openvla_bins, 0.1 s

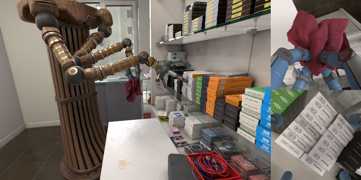R 296 -78 929, 88 45 11, 0 -24 97, 169, tips 0 -94 179, 94 0 179, 0 94 179, -94 0 179. L -4 -90 1138, 23 96 15, -50 -2 87, 16, tips 0 18 179, 22 -1 180, 1 -17 180, -19 3 179. Camera 1273, -4 -97 -24

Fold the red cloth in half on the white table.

128 128 128 128 128 128 220 128 128 128 128 128 128 128 128 128 128 128 128 128 128 128 128 128 128 1 128 128 128 128 128 128 128 128 128 128 128 128
